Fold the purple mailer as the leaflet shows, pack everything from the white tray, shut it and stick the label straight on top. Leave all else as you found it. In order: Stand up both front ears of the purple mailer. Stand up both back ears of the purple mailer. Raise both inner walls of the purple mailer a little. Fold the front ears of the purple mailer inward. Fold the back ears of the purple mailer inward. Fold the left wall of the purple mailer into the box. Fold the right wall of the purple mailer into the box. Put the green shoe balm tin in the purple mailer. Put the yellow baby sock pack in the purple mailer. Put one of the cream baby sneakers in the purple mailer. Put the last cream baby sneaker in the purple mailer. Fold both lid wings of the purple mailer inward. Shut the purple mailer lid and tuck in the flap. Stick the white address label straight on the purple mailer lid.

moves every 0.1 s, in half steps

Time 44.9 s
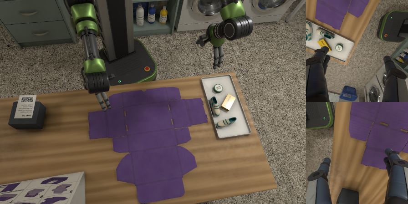C565 R449729362500600500551500414126t500425646i512574647m488574647e438644427 L571696402500600501449499586126t500575645i512426647m488426647e551600459

R499496504 L498496509
hold
hold
R501498504
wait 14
R502498501498502499500t500501500i500499500m500499500 L501502506498498500500t500499500i500501500m500501500
R517502494489510496500t500509500i500491500m500491500 L515524501491486498500t500491500i500509500m500509500
R532506488478518493500t500512500i500488500m500488500 L528552497483474496500t500488500i500512500m500512500e509586539
R537502491469522489500t500511500i500489500m500489500 L535564502478466495500t500489500i500511500m500511500e508624560
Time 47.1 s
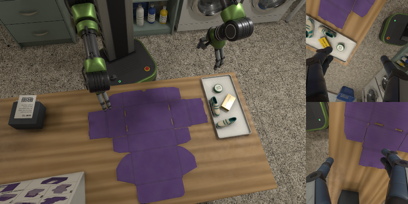C565 R452729360502600493546493411112t500435646i512564647m488564647e438645428 L573701401501600496442504582113t500566646i512436647m488436647e551606461

R531494501464520488500t500510499i500490499m500490499 L537562510476464495500t500489500i500511500m500511500
R524480515462518486500t500511500i500489500m500489500 L533554519477464497500t500489500i500511500m500511500
R519464528459516483500t500511500i500489500m500489500 L531548528477462497500t500489500i500511500m500511500
R517450539459518481500t500512500i500488500m500488500 L527540535477462499500t500489500i500511500m500511500
R517440547460522479500t500511498i500489497m500489497 L524534542478460501500t500489498i500511497m500511497
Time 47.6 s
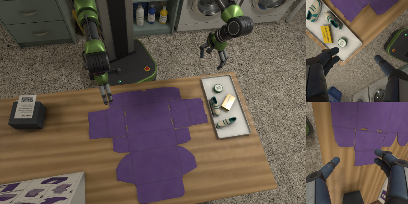C565 R457724363510594466532465412080t500451646i512548647m488548647e433658447 L580712404506598482424516563082t500550646i512451647m488451647e551632477

R522436550465526475500t500511493i500489492m500489492 L519526547478460503500t500489494i500511493m500511493
R530438550471530472500t500512487i500488486m500488486 L516518552478460503500t500488488i500512487m500512487
R536442547477532471500t500510492i500494496m500494496 L509512557481462505500t500491491i500506495m500506495
R541446544482536469500t500512497i500492499m500492499 L506504560481462507500t500492498i500505499m500505499
R543450543488536468500t500503494i500497495m500497495 L501498564483464508500t500498496i500503495m500503495
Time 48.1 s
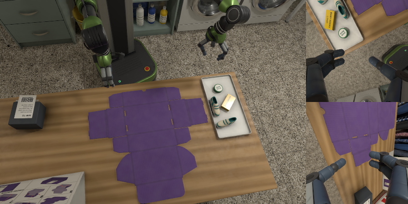C565 R464712372517583447504446416049t500468636i512534638m488534638e428665467 L583715415510595471409521537053t500535637i512465639m488465639e547649495

R545454543494538466500t500506498i500494497m500494497 L497492566483464508500t500496498i500504498m500504498
R545458543500536465500t500497495i500501495m500501495 L493486567486464510500t500488495i500509497m500509497
R545460543504536464500t500502498i500499499m500499499 L491482566486466511500t500499495i500501496m500501496
R545462545508536465500t500509496i500494498m500494498 L488478564487466513500t500497498i500502498m500502498
R545464545512536464500t500501499i500500499m500500499 L487476565489468513500t500506497i500497496m500497496
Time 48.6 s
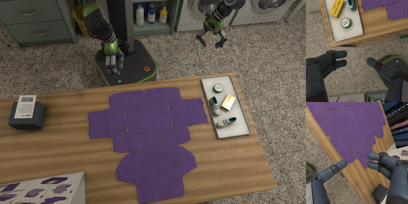C565 R473704380521579443470450419038t500473630i512528633m488528633e426667476 L581712427511593464402516512042t500529631i512470633m488470633e540659512

R546468547516534465500t500496499i500502498m500502498 L484472563489468515500t500504499
R546470547519532467500i500504498m500504498 L482470562490468517500
R546474549523530468500 L481468560490470517500
R546476547525530467500 L480468556492470518500
R546480549530528468500 L480468554492472520500
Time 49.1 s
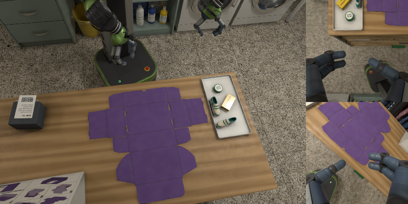C565 R483699390527582449443472423048t500467630i512532631m488532631e424667481 L578706439509591460401505490048t500533630i512468630m488468630e533665525

R545480551530526470500 L481466550492472520500
R545482551534524471500 L480466548493474522500
R543486553537524475500 L482466545495474522500
R543488553540522476500 L483468543495476524500
R541490554540520478500 L484468539495476524500
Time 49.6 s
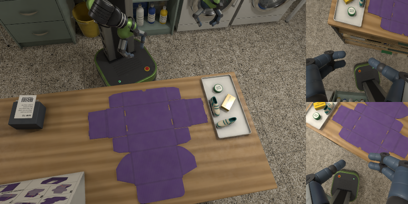C565 R492696400535587465427502431048t500467630i512532631m488532631e424668483 L574700448502590457405489472048t500533630i512468630m488468630e527667533

R540492554542518478500 L485468534496476526500
R540494554542518480500 L487470532496476528500
R531496546536514485500 L489476525497482523500
R519498528522508491500
L496492509
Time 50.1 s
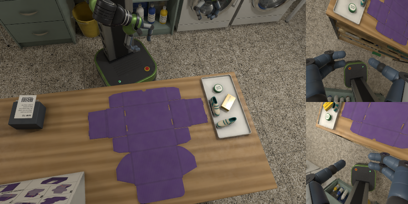C565 R499695409541589482422524442048t500467630i512532631m488532631e423668484 L572695453495589455412475460048t500533630i512468630m488468630e524667537

hold
hold
hold
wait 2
R497498505
L497498503
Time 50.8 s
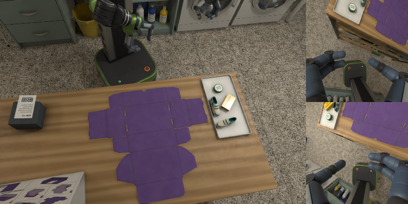C565 R499695409542589483422526442048t500467630i512532631m488532631e423668484 L572695453494589455412474460048t500533630i512468630m488468630e524667537

hold
hold
hold
hold
B503499496
B512498484
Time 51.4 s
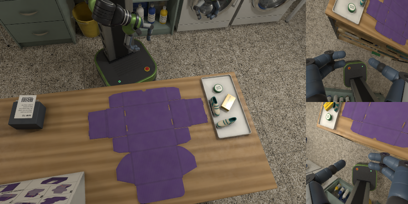C565 R498695409542589482422525443048t500467630i512532631m488532631e423668484 L571695452494589455412474461048t500533630i512468630m488468630e524667537

B525496469
B536493456
B543491447
B548490440
B550489437
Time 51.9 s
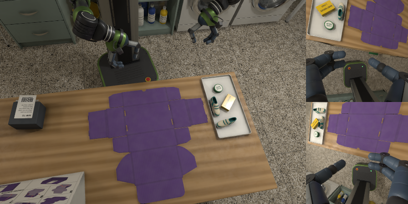C565 R483695385538589476414525457048t500467630i512532631m488532631e421668472 L563695415487589456406474476048t500533630i512468630m488468630e530667507

B548489440
B542491447
B534493456
B523495469
B511498485
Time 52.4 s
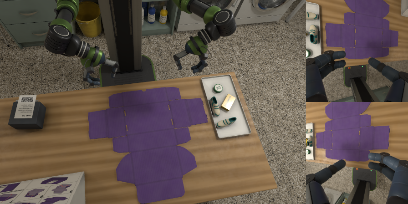C565 R460695362533589470407526474048t500467630i512532631m488532631e417668460 L544695377479589460403475494048t500533630i512468630m488468630e529667475

hold
hold
hold
hold
hold
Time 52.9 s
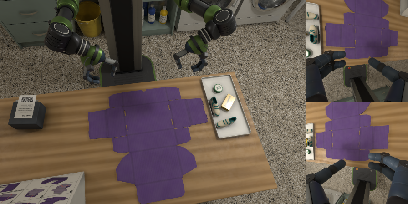C565 R461695363533589469407525474048t500467630i512532631m488532631e417668459 L545695378479589460404474494048t500533630i512468630m488468630e530667473

hold
hold
hold
hold
hold
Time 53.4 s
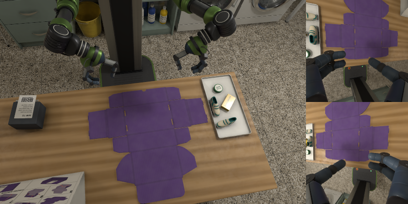C565 R461695363533589469407525474048t500467630i512532631m488532631e417668459 L545695377479589460404474494048t500533630i512468630m488468630e530667473

hold
hold
hold
R499502502 L499502502
R499512504e500512500 L499510504e500512500
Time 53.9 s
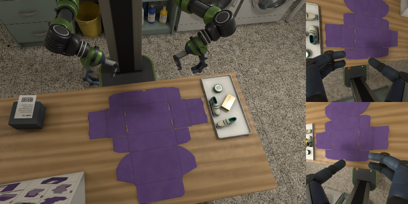C565 R461695362533589469407525474048t500467630i512532631m488532631e417668459 L545695377479589460404474494048t500533630i512468630m488468630e530667473

R499524504e500526500 L499524504e500526500
R499540502e500542498 L499540502e501542498
R500552500e500550498 L500554502e500550498
R500562500e500554500 L500562500e500554500
R500564502e500556500 L500564500e500556500
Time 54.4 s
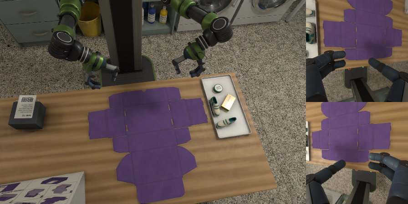C565 R461703363533589469407525474048t500467630i512532631m488532631e417675459 L545703377479589460404474494048t500533630i512468630m488468630e530675473

R499560502e500556500 L499560502e500556500
R499556502e500556500 L499556502e500556500
R499556502e500556500 L499556504e500556500
R499554502e500556498 L499552502e501556498
R499554502e500556498 L499554502e501556498
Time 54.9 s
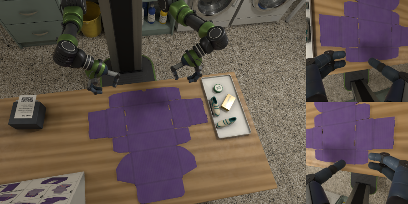C565 R461717363533589469407525474048t500467630i512532631m488532631e417686460 L545716377479589460404474494048t500533630i512468630m488468630e529686474

R500554502e500556498 L500554502e501556498
R500554502e500556498 L500556502e500556498
R500554502e500556498 L500556502e500556500
R499554502e500556498 L499554502e500556498
R499554502e500556498 L499554502e500556498
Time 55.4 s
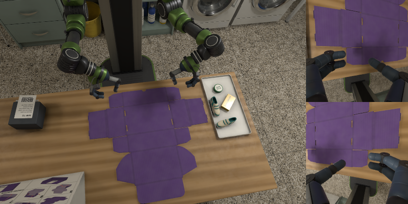C565 R461727363533589469407525474048t500467630i512532631m488532631e417697460 L545727377479589460404474494048t500533630i512468630m488468630e529697474

R499554502e500556498 L499554502e501556498
R499554502e500556498 L499554502e501556498
R500554502e500556498 L500554502e501556498
R500550502e500556498 L500548500e501556498
R500540502e501556496 L500540500e503556495
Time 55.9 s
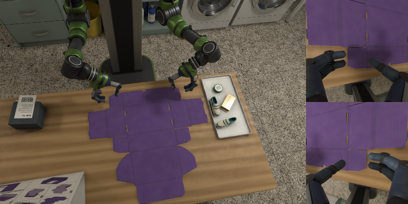C565 R461739363533589469407526474048t500467630i512532631m488532631e417709460 L545739377479589460404474494048t500533630i512468630m488468630e529708474

R498526500e501540496 L499526502e501540498
hold
L499504502
hold
hold
R502522501500500502500 L496520499500500498500
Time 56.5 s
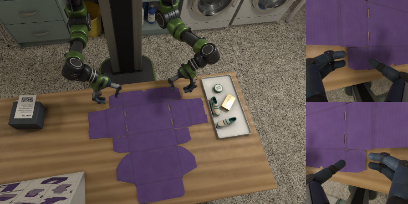C565 R461741363533589469407525474048t500467630i512532631m488532631e417714459 L545741378479589460404474494048t500533630i512468630m488468630e530713473

R506540501499502504500 L492540494501498496500
R511556502 L488554493
R511558502499504504500 L488556493501498494500
R513542503 L486542495
R515524503 L483524498
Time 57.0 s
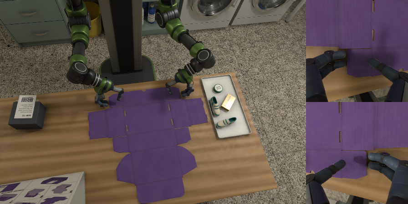C565 R462749362531590469406523475048t500467630i512532631m488532631e417714461 L543749376481590460403477493048t500533630i512468630m488468630e529713474

R515508505 L483510498
R515506505 L481504498
R514506505500500500500 L485504499
L487504499m500501502
R507506503m500497502 Lm500503502
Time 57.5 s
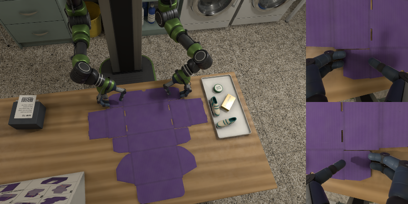C565 R465751363529590468406522475050t500467630i512532631m488536629e417714460 L540750375483590460403479493050t500533630i512468630m488464629e528713475

R504504501 L492504500m500505502
R492496502m500495502 L485496499m500506502
R479488499m500494502 L475488498m500507502
R465484498m500493502 L462484495m500509501
R456484498 L452484495m500510500
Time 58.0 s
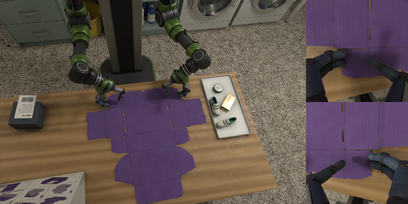C565 R462750362529590468406522475050t500467630i512532631m488536632e417714460 L538749375483590460403479493051t500533630i512468630m488463633e527714476

R452486499m500492499 L446486496m500510499
R451492499m500491498 L444492499m500511498
R454496498m500490497 L450496497m500511497
R463496499m500489496 L454496498m500512496
R484484500500502502500m500488496 L462484497500500500500m500512496
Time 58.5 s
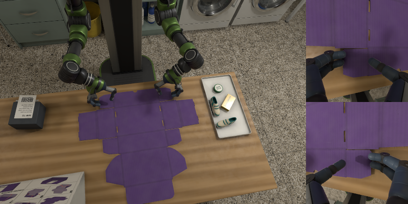C565 R453748362530590468406522475050t500467630i512532631m488536633e416714460 L528748374483590460403479493050t500533630i512468630m488464633e526714478

R503472503499502504500m500488496 L466472496501498498500m500513495
R522462505498504509500m500487495 L466462496501496494500m500514495
R532458507499506513500m500485495 L462458495502494489500m500516495
R547460507498508517500m500483495 L451460493503492485500m500518494
R558464509498508517500m500481494 L440464491502492483500m500521494
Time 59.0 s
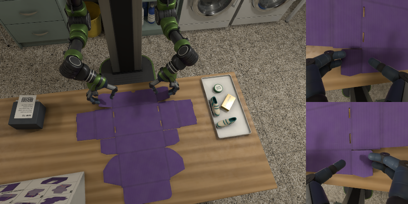C565 R455741362521592466404514478052t500467630i512532631m488540632e417714460 L523741373490592461402486490053t500533630i512468630m488459632e526714477

R566474511m500479494 L432474491m500523493
R571484514500502500500m500476494 L426484493500498500500m500525494
R568496517504496483500m500477496 L429498496500504516500m500524496
R560506519507490470500m500484500 L438506498497510531500m500515499
R549504515506486457500m500496505 L451502499494514543500m500504502
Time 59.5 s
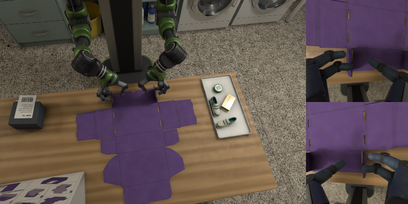C565 R467737364522592467404515477040t500467630i512532631m488516622e417714458 L510737370490592462401486490040t500533630i512468630m488485622e526714476

R541500515507484451500m500504507 L459498501491518547500m500498503
R534500515507482449500m500508506 L464498502491518549500m500493505
R530506513507480449500m500510505 L468504503491520549500m500490506
R525516511507480451500m500511504 L472516503491520549500m500487507
R522526507507480451500m500511503 L476528502493518549500m500486506
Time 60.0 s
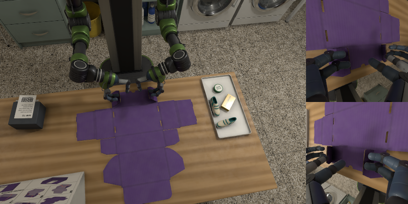C565 R475738366554581476417546467044t500467630i512532631m488524630e417714458 L502737371457581460411454504044t500533630i512468630m488477629e526714476

R520538508506482455500m500510502 L480540501492518545500m500488504
R516544507505486460500m500508501 L482544500493514539500m500490502
R512534505504490472500m500506501 L488534501496510526500m500493501
R503516503501496487500m500505501 L495516503
R494486501498504509500m500504500 L505486503502496491500m500497500
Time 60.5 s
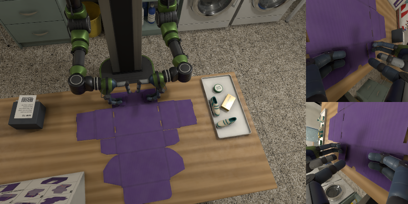C565 R479743367573566485434565462048t500467630i512532631m488532631e417713455 L498743370436567462425436514049t500533630i512468630m488466632e527713473

R485464497498510525500 L515464503504490474500m500497500
R466442494495516538500m500503500 L534442504506484464500m500498500
R446432490494518543500m500501500 L555432506506482457500m500500499
R425432479494518543500m500499500 L577432504506482457500m500501499
R413440463495518540500m500497500 L595440492507482459500m500503499
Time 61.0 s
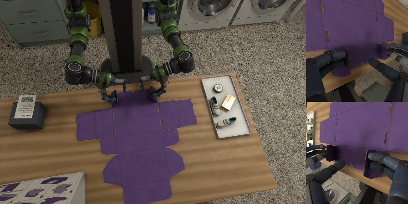C565 R471734365555580477418546467050t500467630i512532631m488536631e417714457 L506734371456580460412454505050t500533630i512468630m488465631e527714475

R424462430499512531500 L595462457507488470500m500503499
R441486399503508520500m500497499 L586488420510492481500
R458506376505504513500 L578506393510496489500
R466514366506502509500 L571514383509498494500m500501500
R473518367502502508500 L569518381505498495500
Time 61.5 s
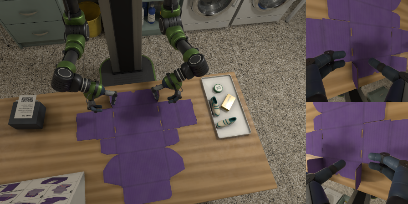C565 R459732346541588475410534473048t500467630i512532631m488532630e417711438 L524731356470588463406466497049t500533630i512468630m488467630e533710457

R477520368497502505500 L563520382499496494500
R484528370487504505500 L556528382490496492500
R488536371479504505500 L550536381481496488500
R492544372470506505500 L546542380474496486500
R496544380468506505500 L539544388472494484500
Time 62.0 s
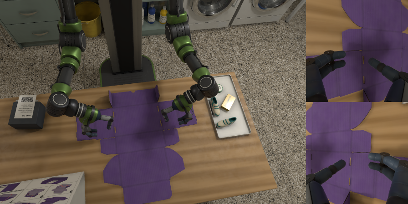C565 R456738319537587468408529472048t500467630i512532631m488532630e417703418 L536738332475587457404471497048t500533630i512468630m488468630e539702438

R498532414474504504500 L528532419476496487500
L514518456
L505506485
R500500498
hold
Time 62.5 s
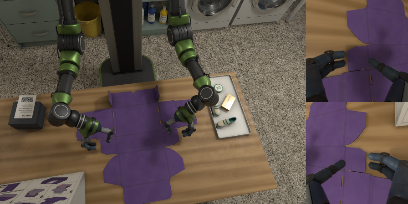C565 R456742307535583458408524470048t500467630i512532631m488532630e417700413 L539742321481584449403476498048t500533630i512468630m488468630e541699433

hold
hold
hold
L500498502
R500498502 L500498502
hold
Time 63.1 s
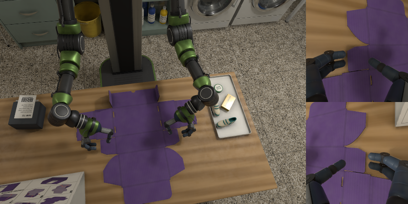C565 R456742307535583457408524470048t500467630i512532631m488532630e418700413 L539742321481583448403477498048t500533630i512468630m488468630e541699433

hold
R504516501499502502500 L498516499500498500500
R508532500499502504500 L493532497500498498500
R513548501499502504500 L491546498501496496500
R515548501499502504500 L489548498501496494500
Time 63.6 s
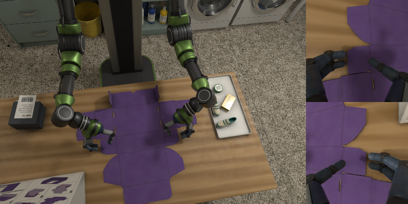C565 R457746307534584457407522471048t500467630i512532631m488532630e418700413 L539746320482584448403477497048t500533630i512468630m488468630e540699432

R515536503 L487536499
R517518502 L485520499
R517508504 L484506500
R518506506m500500501 L482506500
R514506505m500500502 L485506499
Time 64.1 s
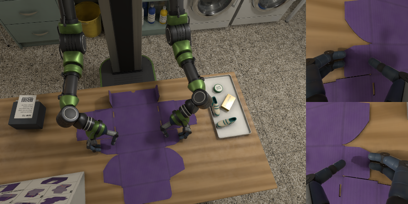C565 R460750307532584456406520472049t500467630i512532631m488534629e420700412 L536750320485584448402480496049t500533630i512468630m488466630e539699432

R511506504
L490506500
R507506503m500496502 L492504500m500504502
R507498503m500495502 L492496500m500505502
R509488502 L492486500m500507502
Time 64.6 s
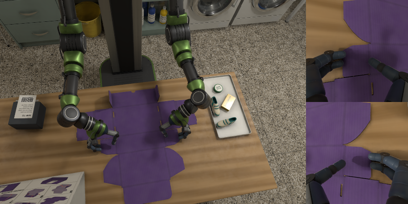C565 R460750307531584456406520472050t500467630i512532631m488536631e420700413 L536750320486584448402480495051t500533630i512468630m488463631e538699432

R511476504500500500500m500493502 L489474498
R515464503500502500500 L485464499500500500500m500509500
R520456506499504504500m500490499 L479456499499496496500m500511499
R525454509497506507500m500487497 L473454500500494492500m500513497
R535458510498508511500m500485496 L464456496502492489500m500515496
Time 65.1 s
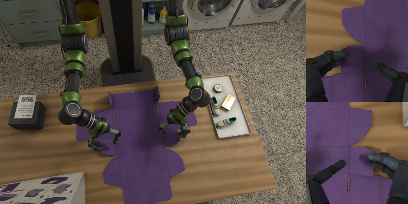C565 R463743307527585455405517474052t500467630i512532631m488541634e421700414 L534743319489585448402484493052t500533630i512468630m488460634e537700433

R545462510497508515500m500483495 L454462495503492485500m500517495
R556468509499510515500m500481494 L445470492503490485500m500519494
R564476512499508513500m500478493 L436478490503492487500m500521494
R567488515502502501500m500476493 L433488493502498500500m500522494
R566500519505494486500m500477494 L432500498501506514500m500522495
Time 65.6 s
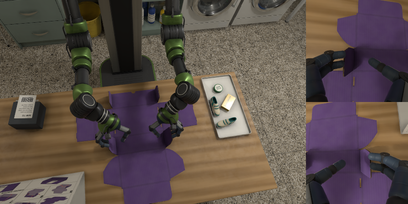C565 R473735308518586452403507477046t500467630i512532631m488528626e427700414 L524735316499586449401493490047t500533630i512468630m488471626e532700432

R558512521508488473500m500482497 L437510503499512529500m500518497
R547512518508482463500m500494502 L449512502497518538500
R539506516507480459500m500502505 L458506504493520541500m500498505
R532500515506478457500m500506506 L464500504492522543500m500493506
R528500514504476456500m500508505 L468500505492524543500m500491505
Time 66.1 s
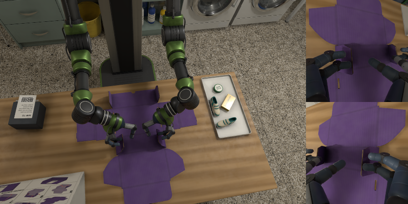C565 R482737311543581461411531467042t500467630i512532631m488520628e426700413 L514737316472581449405469502042t500533630i512468630m488480628e533699431

R526506512506476455500m500509504 L472506504492524543500m500490504
R521518511506476457500m500509503 L476518504494524543500m500490503
R518528508507476459500m500509502 L480528503494524543500m500491502
R516538508505478462500m500508501 L482538502493522539500m500492501
R514542507504482466500m500507501 L484542504493518532500
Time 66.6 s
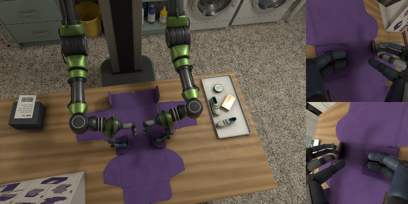C565 R487742313570567474430556455047t500467630i512532631m488531631e424694405 L508741316443566452419444519048t500533630i512468630m488468631e537694424

R510532508503488477500m500505500 L489530505495512522500m500495500
R505512505502494489500m500504500 L495512503498506511500
R497488505500504508500 L503488503503496493500
R490470500499512521500 L511468504505488478500m500498501
R472448496495520532500m500502501 L528448504505480468500
